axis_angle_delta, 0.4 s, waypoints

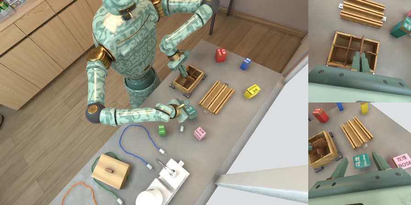R 618 -121 97, 25 68 -69, 94 -35 -1, 73. L 460 47 82, 54 0 -84, 0 -100 1, 3. Base. Camera 792 -409 870, -40 23 -89, 74 65 -17

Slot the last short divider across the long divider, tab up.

right position: 0.2 0.1 -2.6; rotation: -0.18 -0.41 0.90 1.0; gripper: 7.6
left position: 0.0 0.0 -3.0; rotation: 0.03 -0.05 -1.00 0.5; gripper: 0.0
base: 0.0 0.1 0.0
